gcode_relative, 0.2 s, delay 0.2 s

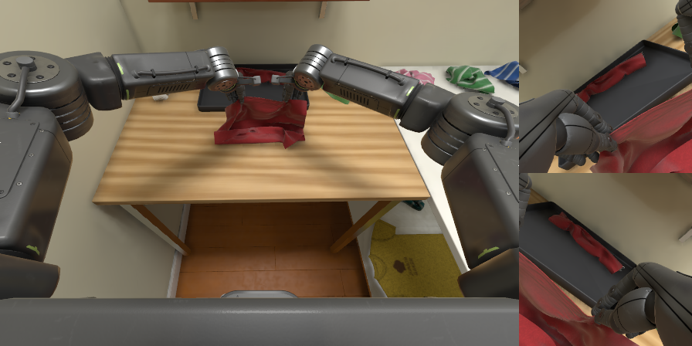R 678 -82 990, 6 14 -99, 100 1 6, 0, tips 12 40 104, 19 43 106, 4 42 107, -10 38 102, -23 40 92. L 675 53 990, 6 -14 -99, -100 -1 -6, 0, tips 12 -39 105, 18 -45 106, 2 -39 105, -11 -38 102, -23 -40 92. Base. Head 0 57. Camera 125 0 1437, 54 0 -84, 0 -100 0

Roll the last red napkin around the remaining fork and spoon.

T1 G91 G1 X-13.3 Y-0.9 Z-3.3 A0.0 B-2.2 C-0.2 S0.0
T2 G91 G1 X-14.6 Y0.0 Z-3.7 A0.0 B-2.1 C0.4 S0.2
